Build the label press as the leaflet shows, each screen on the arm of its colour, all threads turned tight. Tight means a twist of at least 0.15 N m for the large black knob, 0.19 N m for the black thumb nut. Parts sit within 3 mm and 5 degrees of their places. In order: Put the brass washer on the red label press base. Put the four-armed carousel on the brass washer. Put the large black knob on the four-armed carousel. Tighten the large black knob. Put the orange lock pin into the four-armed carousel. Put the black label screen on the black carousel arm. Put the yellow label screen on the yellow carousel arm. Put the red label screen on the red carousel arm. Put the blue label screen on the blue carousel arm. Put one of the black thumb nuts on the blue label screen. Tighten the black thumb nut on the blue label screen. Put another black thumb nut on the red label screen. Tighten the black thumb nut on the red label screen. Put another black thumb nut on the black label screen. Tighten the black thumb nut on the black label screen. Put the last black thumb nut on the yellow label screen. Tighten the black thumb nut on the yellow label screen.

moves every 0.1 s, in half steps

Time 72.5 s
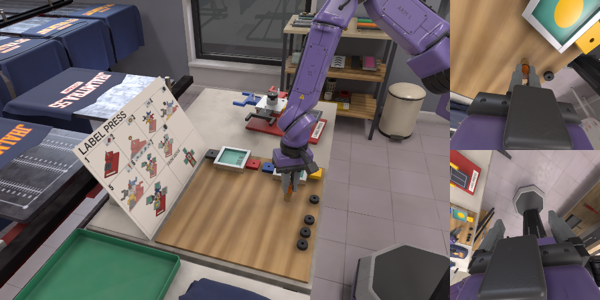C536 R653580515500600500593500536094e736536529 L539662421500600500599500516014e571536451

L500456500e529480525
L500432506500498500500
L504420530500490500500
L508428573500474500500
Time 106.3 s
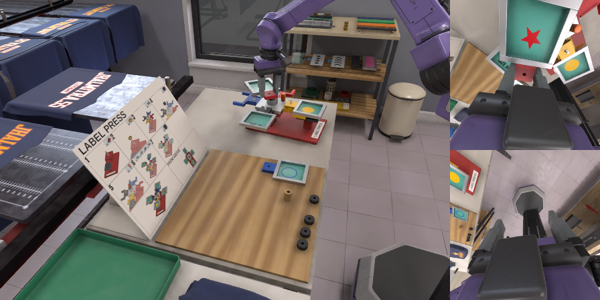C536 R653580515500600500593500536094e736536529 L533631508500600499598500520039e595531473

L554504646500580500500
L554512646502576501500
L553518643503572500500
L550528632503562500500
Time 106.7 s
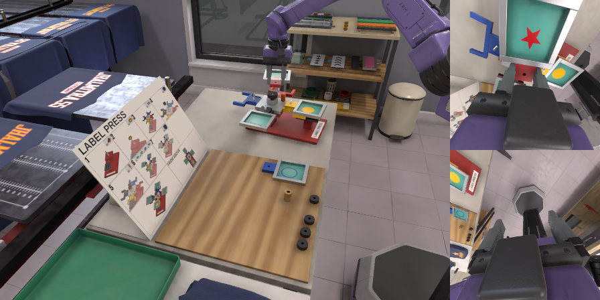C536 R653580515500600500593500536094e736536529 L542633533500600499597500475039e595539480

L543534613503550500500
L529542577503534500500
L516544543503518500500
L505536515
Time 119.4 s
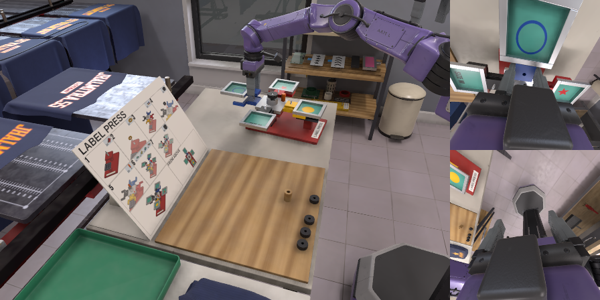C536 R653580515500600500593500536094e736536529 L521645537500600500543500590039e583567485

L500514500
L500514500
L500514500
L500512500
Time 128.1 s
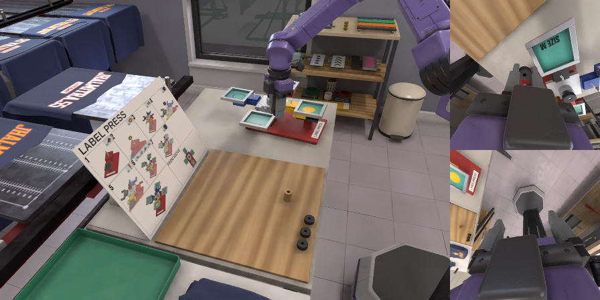C536 R654580515500600500593500536094e736536529 L536640489500600499456501590024e603533479

L454480655503488500500
L452484657502488501500
L452488657502488501500
L452490654502488501500
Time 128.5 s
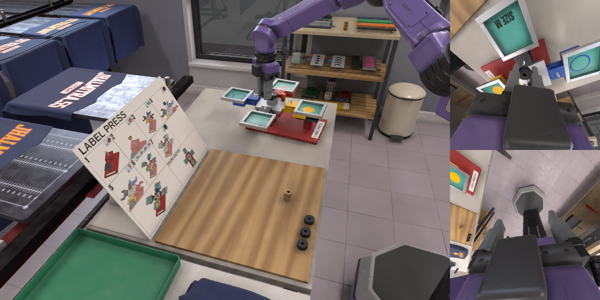C536 R654580515500600500593500536094e736536529 L528637516501600499450501587024e598544485

L455498641503490500500
L461506622503492503500
L471522583
L481532547503496503500
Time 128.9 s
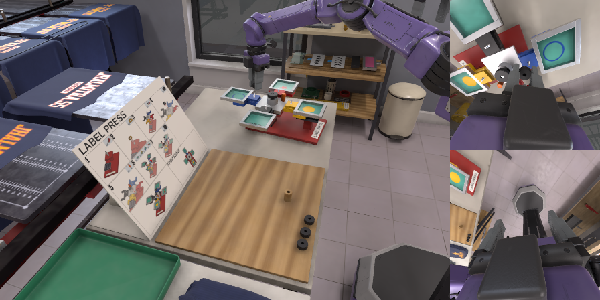C536 R653580515500600500593500536094e736536529 L523639536500600499447501585024e588560487

L490532518
L495522506
L497510500
L498504499
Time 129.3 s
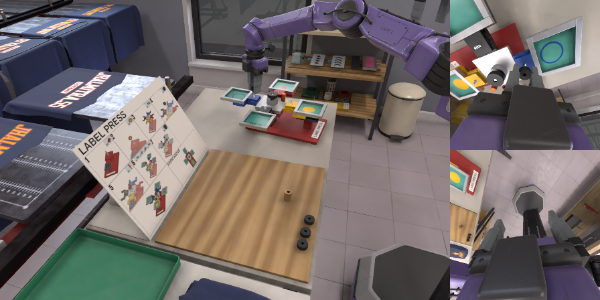C536 R653580515500600500593500536094e736536529 L522643537500600500446500584024e585566487

L498502499
hold
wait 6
L500500500
L500504500500486500500
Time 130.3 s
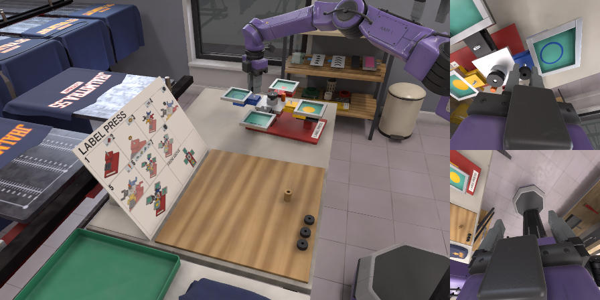C536 R653580515500600500593500536094e736536529 L522643537500600500446500584024e585566487

L500508500500458500500
L500512500500434500500e503514505
L500512500500420500500e503514505
L500512500500416500500e503514505
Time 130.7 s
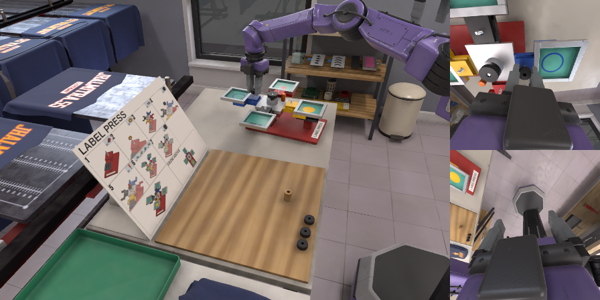C536 R653580515500600500593500536094e736536529 L522645537500600500419500558024e586567487

L500512500500414500500e500512503
L500512500500430500500e502510501
L502514501500456500500e504508501
hold
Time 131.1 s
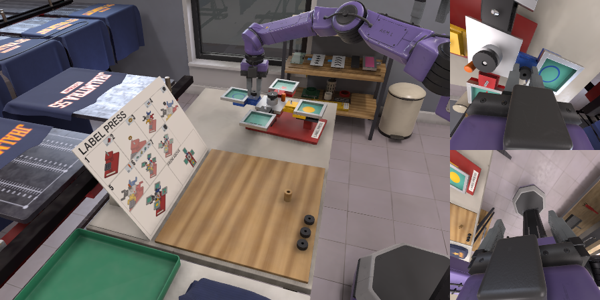C536 R653580515500600500593500536094e736536529 L522648537500600500403500524024e586569488

L500506500
hold
hold
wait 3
L500500500500526500500
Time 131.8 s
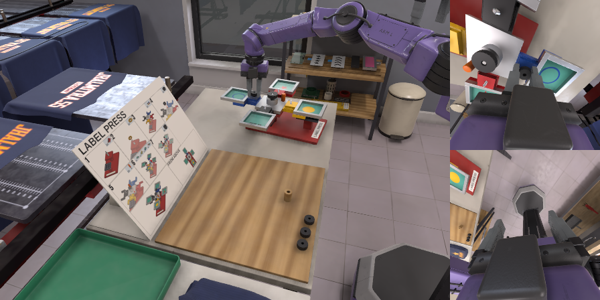C536 R654580515500600500593500536094e736536529 L522648537500600500403500523024e586570488

L500500500500556500500
L500500500500596500500
L500500500500622500500
L500502500500638500500
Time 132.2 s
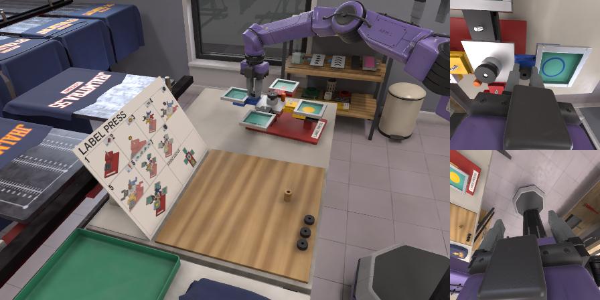C536 R653580515500600500593500536094e736536529 L522648537500600500423500564024e585569487

L500502500501644498500e495500496
L500500500500644500500
L501500498500646500500
L501500498500646500500
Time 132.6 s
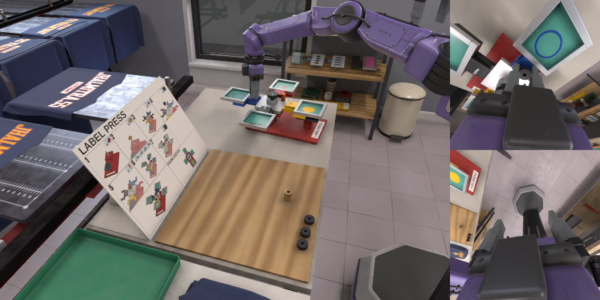C536 R654580515500600500593500536094e736536529 L522648537500600500498500600024e585568487

L501502498500646500500
L500502497500646500500
L500502497500646500500e495498496
L501502496498646499500
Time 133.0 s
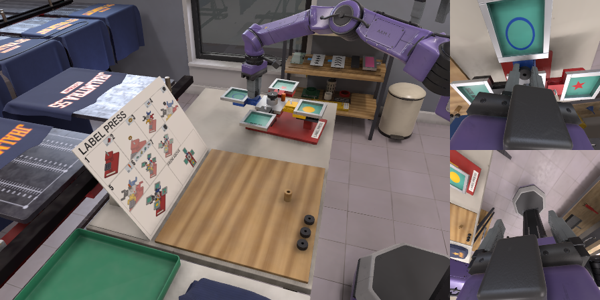C536 R654580515500600500593500536094e736536529 L522648537500600500575500566024e583567486

L500502497500646500500
L500500497500646500500
L498500496500644500500
L498500496500644500500
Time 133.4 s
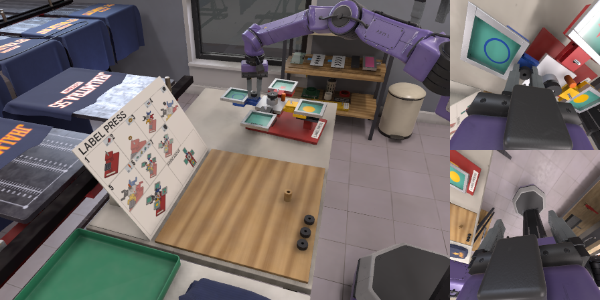C536 R654580515500600500593500536094e736536529 L522648537500600500599500486024e582566485

L498500496500646500500
L498500496500646500500e494496495
L498500496500646500500
L498500499500646500500
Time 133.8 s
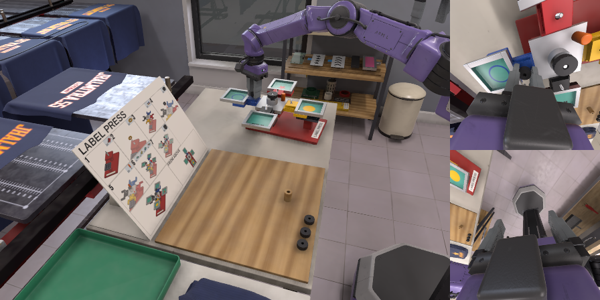C536 R654580515500600500593500536094e736536529 L522648536500600500554500416024e580566483

L498500499502642501500
L498500499502624501500
L498500499502594501500
L497500500500534500500
